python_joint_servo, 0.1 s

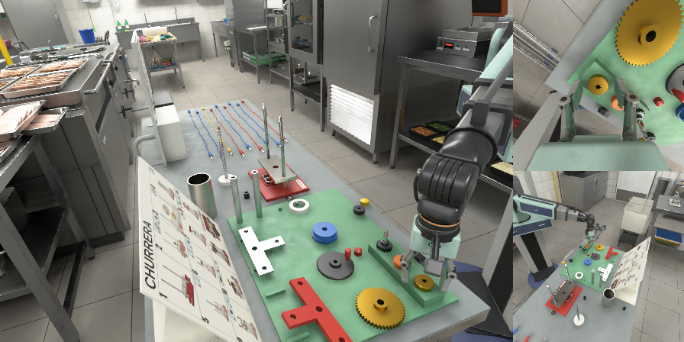R joints -57 78 60 60 0 -78 -20, 357 478 49, 0 0 -100, 97 -23 0, 54. Torso joints 703. Base. Camera 543 965 568, 23 -84 -49, -97 -21 -9
arm.servo_j([-0.998, 1.369, 0.060, 0.060, 0.006, -1.367, -0.345])
arm.gripper.move(0.054)
torso.move(0.703)
base.move(0.000, 0.000, 0.000)

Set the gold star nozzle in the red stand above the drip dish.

arm.servo_j([-0.998, 1.368, 0.060, 0.060, 0.005, -1.366, -0.344])
arm.gripper.move(0.014)
